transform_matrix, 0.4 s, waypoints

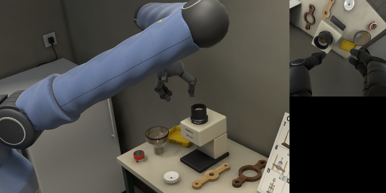R 577 -618 300, 27 -19 -94, 18 97 -15, 72, tips 0 -48 177, 15 46 178, -15 47 178. Camera -823 -811 1008, 87 21 -45, 17 -98 -12
matrix: -0.946 0.184 0.268 0.577 0.134 0.972 -0.194 -0.618 -0.296 -0.147 -0.944 0.300; gripper: 0.072; thumb: 0.000 -0.048 0.177; index: 0.015 0.046 0.178; middle: -0.015 0.047 0.178

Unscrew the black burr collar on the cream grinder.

matrix: -0.696 0.717 0.020 0.560 0.717 0.697 -0.016 -0.680 -0.026 0.004 -1.000 0.295; middle: -0.015 0.046 0.178
